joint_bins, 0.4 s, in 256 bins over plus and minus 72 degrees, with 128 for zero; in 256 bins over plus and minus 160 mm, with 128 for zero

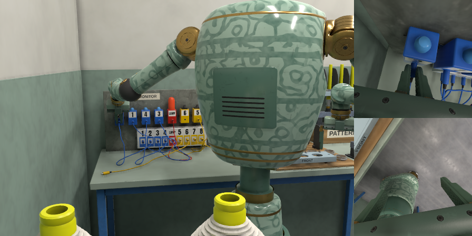R joints 36 49 -57 115 88 -110 90, 362 -241 133, 0 0 -100, 0 -100 0, 110. L joints -10 54 39 64 74 -73 11, 306 781 180, 40 29 -87, 57 -82 -1, 11. Torso joints 415. Base. Camera -1039 -240 470, 88 45 -17, 45 -89 -1

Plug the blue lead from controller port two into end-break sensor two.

128 128 128 128 128 128 128 255 128 128 128 128 128 128 128 49 128 128 128 128
